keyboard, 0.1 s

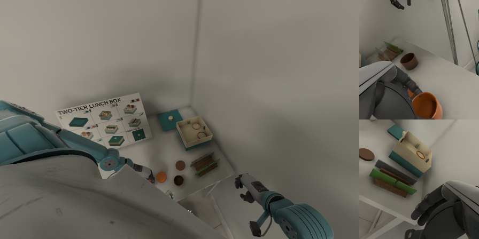R 245 547 106, 0 100 0, -9 0 100, 18, tips 15 30 124, 21 63 125, 4 63 125. L -164 650 157, 5 97 -25, -99 1 -17, 28, tips 15 -16 125, 16 -75 126, 6 -44 74. Base. Head 32 48. Camera 1442, 0 75 67, 100 0 0

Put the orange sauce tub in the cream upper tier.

L> r2 x16 thumb 1 -6 -3 index 1 5 -3
